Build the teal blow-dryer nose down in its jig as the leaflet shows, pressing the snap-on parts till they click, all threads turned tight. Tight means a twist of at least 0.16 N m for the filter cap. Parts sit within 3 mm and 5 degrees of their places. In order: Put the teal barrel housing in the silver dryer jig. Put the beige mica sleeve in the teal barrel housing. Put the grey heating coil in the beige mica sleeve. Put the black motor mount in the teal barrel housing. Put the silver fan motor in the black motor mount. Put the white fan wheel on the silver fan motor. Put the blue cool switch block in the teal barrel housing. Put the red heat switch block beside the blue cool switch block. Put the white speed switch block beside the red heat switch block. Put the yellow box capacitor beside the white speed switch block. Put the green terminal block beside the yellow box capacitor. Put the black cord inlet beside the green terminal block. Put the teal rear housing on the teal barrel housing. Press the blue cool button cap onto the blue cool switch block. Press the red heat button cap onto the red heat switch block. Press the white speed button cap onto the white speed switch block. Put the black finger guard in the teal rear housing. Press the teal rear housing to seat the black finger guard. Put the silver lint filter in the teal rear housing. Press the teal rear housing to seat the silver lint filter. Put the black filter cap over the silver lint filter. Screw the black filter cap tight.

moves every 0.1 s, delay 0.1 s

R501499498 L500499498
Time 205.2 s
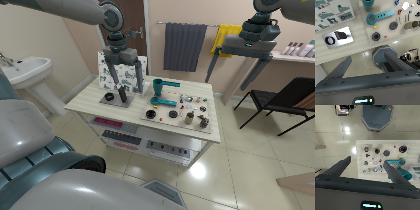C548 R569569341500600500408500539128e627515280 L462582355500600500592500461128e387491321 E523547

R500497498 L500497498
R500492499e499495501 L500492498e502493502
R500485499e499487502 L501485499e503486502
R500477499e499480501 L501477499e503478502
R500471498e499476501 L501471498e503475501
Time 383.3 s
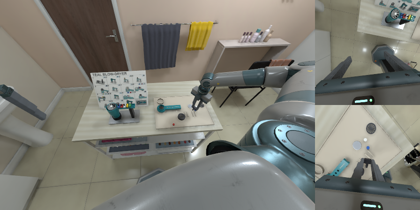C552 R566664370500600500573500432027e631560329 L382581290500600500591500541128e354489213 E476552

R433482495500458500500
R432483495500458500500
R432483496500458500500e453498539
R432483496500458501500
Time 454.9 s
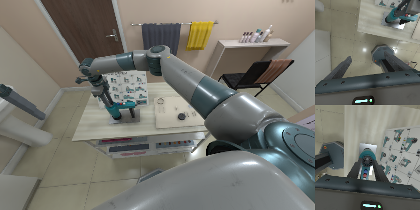C552 R417640361500600500492500600044e502559352 L382580290500600500591500541128e355489213 E476552

R501506499
R501506499
R501506499500500500500
hold
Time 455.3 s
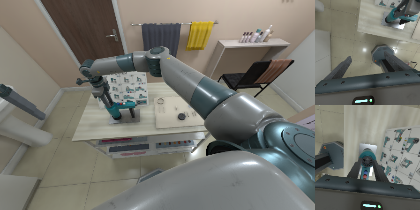C552 R417642361500600500492500600044e501560352 L382580290500600500591500541128e355489213 E476552

hold
hold
R502501499500500500510
R502501499500500500506
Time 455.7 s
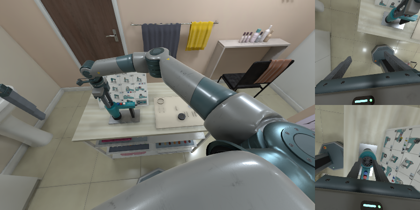C552 R417643361500600500492500600044e501560352 L382580290500600500591500541128e355489213 E476552

hold
hold
hold
hold
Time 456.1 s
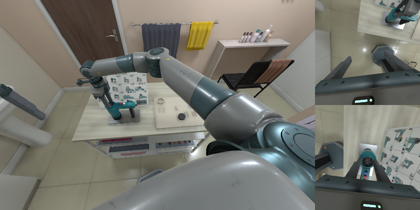C552 R417643361500600500492500600049e501560352 L382580290500600500591500541128e355489213 E476552

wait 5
R501494500
R503487500
R509480501
R520478502500500500505e515484509
R538484505 Le500500503
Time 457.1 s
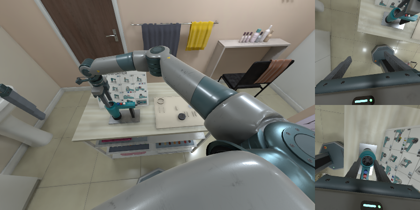C552 R419639361500600500492500600050e504557353 L383580290500600500591500541128e356489213 E476552

R554491509e548490521
R566501511 Le500505502
R569503512e562498520
R571508511e564501517
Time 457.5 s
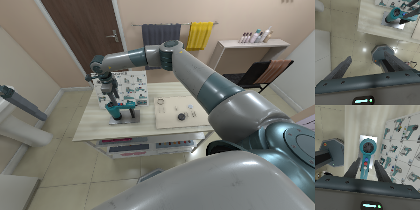C552 R436637365500600501492499600055e523556361 L383581290500600500591500541128e355490213 E476552

R570507512 Le501502502
R571511511
R570511511
R570516511
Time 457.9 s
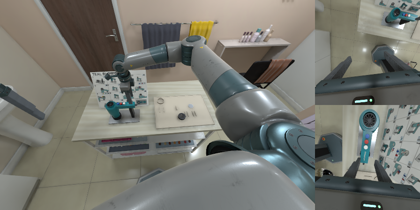C552 R456639368500600501492499600055e540554364 L382580290500600500591500541128e355489212 E476552

R569519511
R568521511
R567522511
R567522511
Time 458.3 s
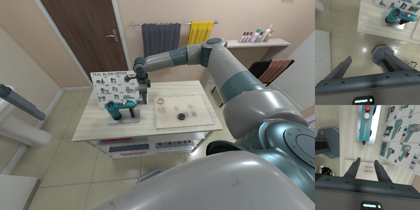C552 R482646373500600500492500600055e567558364 L382580290500600500591500541128e355489212 E476552

R567522511
R567522511e552505486
R567522511
R567522511
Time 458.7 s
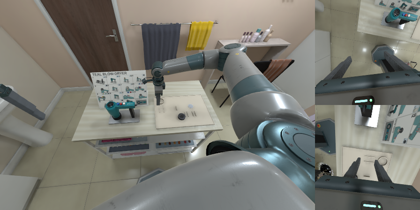C552 R505654377500600500492500600055e587560359 L382580290500600500591500541128e355489213 E476552

R567522511
R566522510
R567522511
R566522511
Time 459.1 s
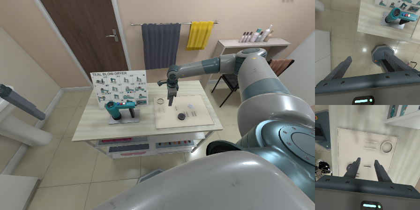C552 R528662381500600500492500600055e603562351 L382580290500600500591500541128e355489213 E476552

R566522511e535503478
R566522510e531502479
R566522511e528501480
R563521510
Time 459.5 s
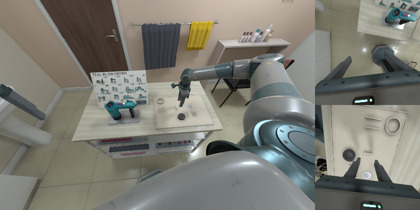C552 R550670385500600499492500600055e615563343 L382580290500600500591500541128e354489213 E476552

R557518509
R544514506
R530509505
R516504502
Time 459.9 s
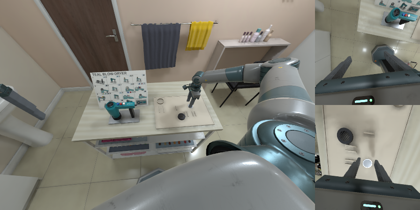C552 R568677388500600500492500600055e621564338 L382580290500600500591500541128e354489213 E476552

hold
hold
hold
R500499499
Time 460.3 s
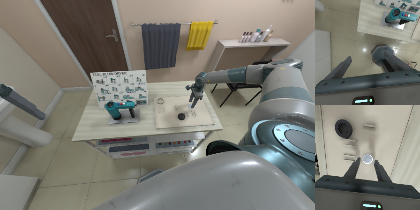C552 R571677389500600500492500600055e622564337 L382580290500600500591500541128e354489213 E476552

hold
hold
R499499499
R498499499
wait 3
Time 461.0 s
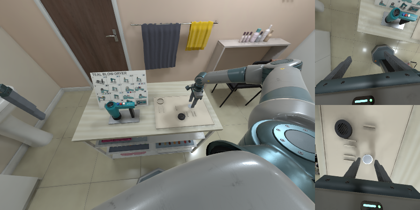C552 R571677389500600500492500600055e622564338 L382580290500600500591500541128e355489213 E476552

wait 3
R500505499
R500512499
R500517499
R500517498
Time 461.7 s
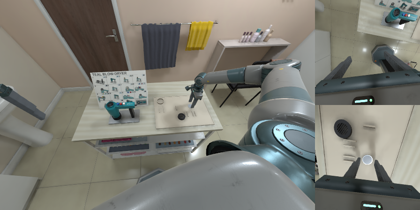C552 R571679389500600500492500600055e621565338 L382580290500600500591500541128e354489213 E476552

R500511498
R500505499
hold
hold
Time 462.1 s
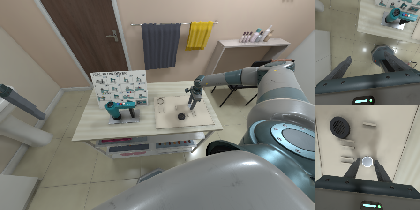C552 R571684389500600500492500600055e620567339 L382580290500600500591500541128e354489213 E476552

hold
R500499499500500500460
R500499499500500500460
R500499499500500500460
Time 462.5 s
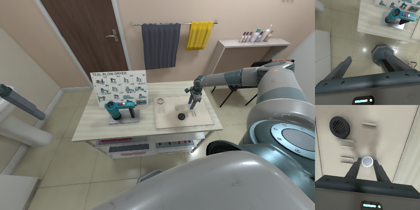C552 R571684389500600500492500600044e620567339 L382580290500600500591500541128e354489213 E476552

R500499499500500500490
R500499499500500500490
R500499499500500500490
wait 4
R500492498
R499485498
R497474498
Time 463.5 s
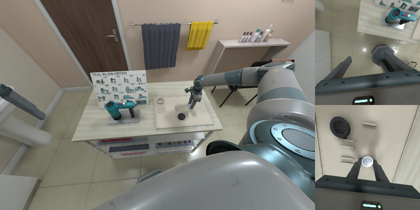C552 R571682389500600500492500600044e620567338 L382580290500600500591500541128e354489213 E476552

R491468498
R476465495
R459468492e488488512
R445471490
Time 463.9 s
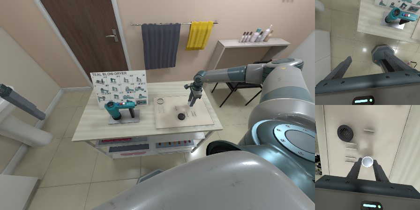C552 R564672388500600500493500600044e621563339 L382580290500600500591500541128e354489213 E476552

R438475488
R435477487
R435478487
R435478487
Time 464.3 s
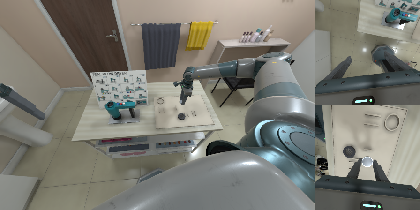C552 R543663384500600500493500600044e611561346 L382580290500600500591500541128e355489213 E476552

R435478487e456496526
R435479487e454496525
R434479487e449495525
R434479487e450496522
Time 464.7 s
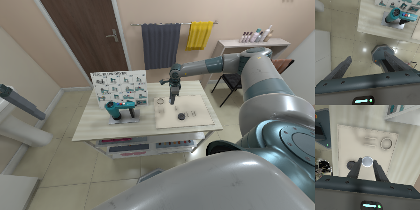C552 R520657380500600500492500600044e596560355 L382580290500600500591500541128e355489213 E476552

R434478487e446494521
R435478487
R435478487
R436479487
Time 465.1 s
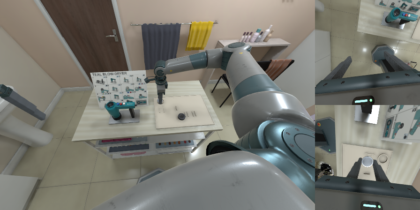C552 R498650376500600500493500600044e578558361 L382580290500600500591500541128e355489213 E476552

R435479487
R435479487
R435479487
R435481488e437493502
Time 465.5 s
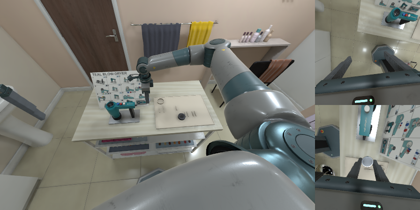C552 R475643372500600499493501600044e558556365 L382580290500600500591500541128e355489213 E476552

R434483487e435492499 Le500501503
R434485487
R434488487
R433489487501500501500
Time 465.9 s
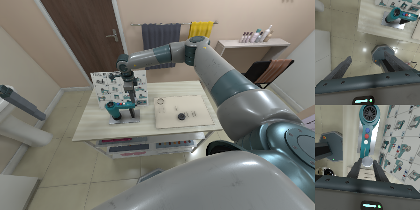C552 R452638368501600499492501600044e536554364 L382580290500600500591500541128e355489213 E476552

R433491487
R435494487
R438496488
R446501489
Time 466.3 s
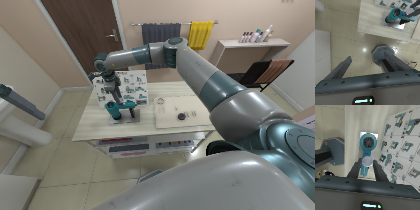C552 R430635363501600499493501600044e514554358 L382580290500600500591500541128e355489213 E476552

R457506491
R473511494
R487514497
R497510500
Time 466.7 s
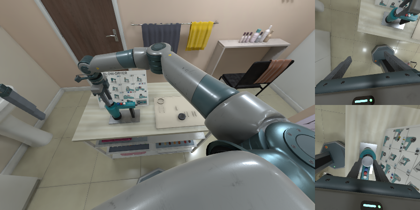C552 R418639361500600500493500600044e502557352 L383580290500600500591500541128e356489213 E476552

R501505500
hold
hold
R501499499
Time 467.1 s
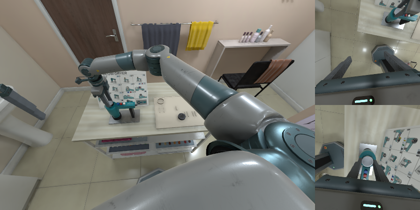C552 R417640361500600500493500600044e501558352 L382580290500600500591500541128e355489213 E476552

hold
hold
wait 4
R503499499
hold
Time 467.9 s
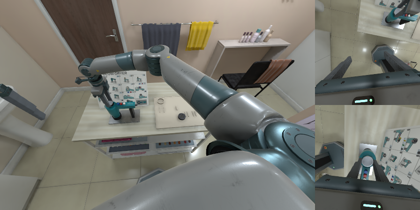C552 R417640361500600500493500600044e501558352 L382580290500600500591500541128e356489213 E476552

R503498500
R502498500
hold
hold
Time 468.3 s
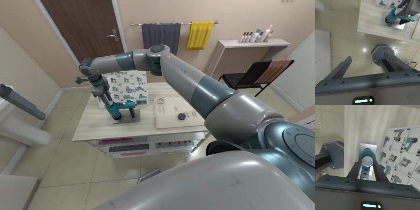C552 R417640361500600500493500600044e502558352 L382580290500600500591500541128e356489213 E476552

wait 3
R502500499
R502503499
R502505499
R501506499
R501506499
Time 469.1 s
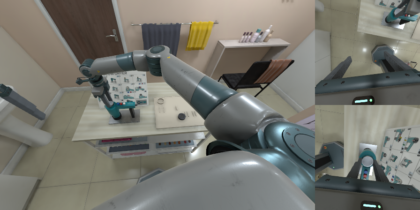C552 R418642361500600500493500600044e502559352 L382580290500600500591500541128e356489213 E476552

R501505499
R502503499
hold
hold
R502501499500500499510
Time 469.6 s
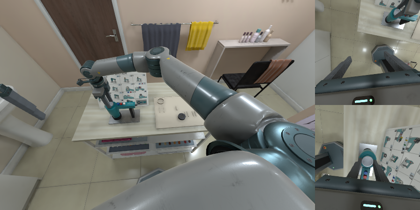C552 R417643361500600500493500600044e501560352 L382580290500600500591500541128e355489213 E476552

R502501499500500499506
hold
hold
hold
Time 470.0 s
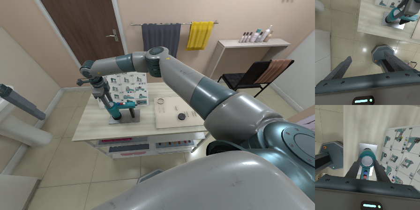C552 R417643361501600500493500600050e501560352 L382580290500600500591500541128e355489213 E476552

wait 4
R502494499
R503487499
R509480499500498501500
R520478499500496500521
R538484500500492500500
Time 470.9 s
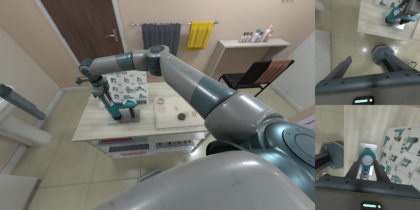C552 R419639361500600500491500600050e504557353 L383580290500600500591500541128e356489213 E476552

R554491500500489500500
R566500500499487500500
R570504500499486500500
R572506499499485500500
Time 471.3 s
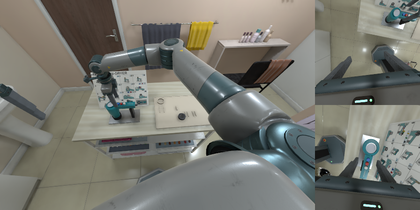C552 R436636361500600501479499598071e524554361 L383580290500600500591500541128e356489213 E476552

R572507499499485499500
R572509499499485499500e564500509
R571511499499485499500e563501505
R570515499500485499500e563503502 Le500500504
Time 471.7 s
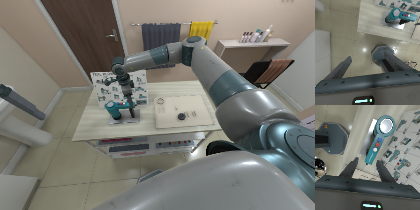C552 R460639361500600501462499592071e546554365 L382580290500600500591500541128e355489213 E476552

R569520499499486499500e560507499
R568525499499487500500
R567526500499487500500
R565527499500486500500
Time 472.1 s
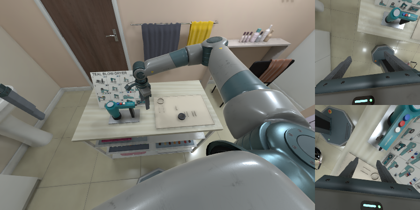C552 R483645362500600500447500585071e568556364 L382579290500600500591500541128e355489212 E476552

R566528499500486499500
R565528499500487499500e554510484
R565528499500487499500e553506482
R565528499500487500500
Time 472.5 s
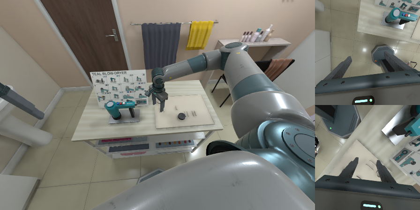C552 R502654362500600500435500576071e583559360 L382579290500600500591500541128e355489212 E476552

R565528499500486500500
R565528499500486500500
R564527499500487500500
R561526499500488499500
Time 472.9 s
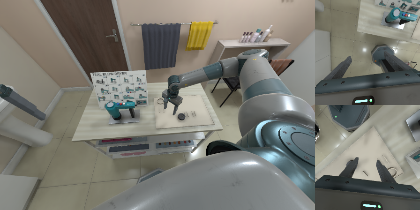C552 R527666362500600500422500563071e606563349 L382580290500600500591500541128e355489213 E476552

R556523499500489499500
R543518499500491500500e524499483
R530512499500494500500e515498489
R515506500e507499495
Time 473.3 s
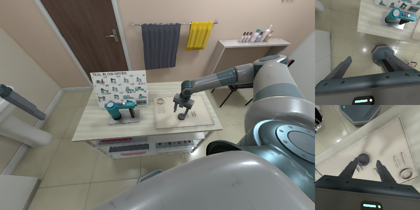C552 R545674362500600500415500553071e616563342 L382580290500600500591500541128e354489213 E476552

hold
hold
hold
hold
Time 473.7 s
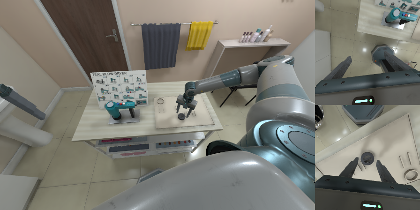C552 R548675362500600500414500551071e617563342 L382580290500600500591500541128e355489213 E476552

hold
hold
R499499499
hold
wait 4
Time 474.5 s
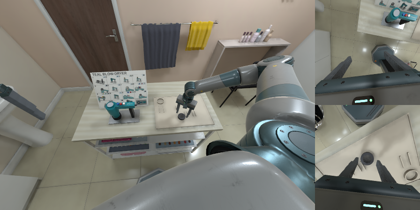C552 R547675362500600500414500551071e617563342 L382580290500600500591500541128e355489213 E476552

hold
R500502498500499500500
R500506497
R500513497
R500518497
R500518498
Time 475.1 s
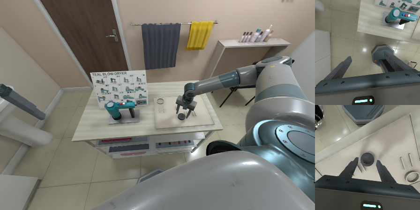C552 R547679361500600500414500551071e616565342 L382580290500600500591500541128e355489213 E476552

R501513499
R501507499
hold
hold
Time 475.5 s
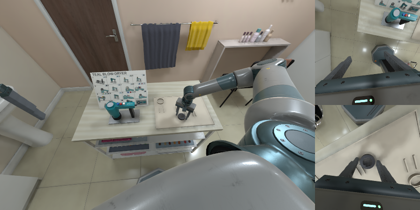C552 R547683361500600500414500551071e615567343 L382580290500600500591500541128e355489213 E476552

hold
R500499499501500500460
R500499499501500500460
R500499499500500500460
R500499499500500500490
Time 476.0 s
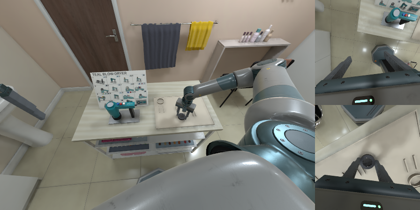C552 R547683361500600500414500551058e615567343 L382580290500600500591500541128e355489213 E476552

R500499499500500500490
R500499499500500500490
hold
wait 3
R500492499
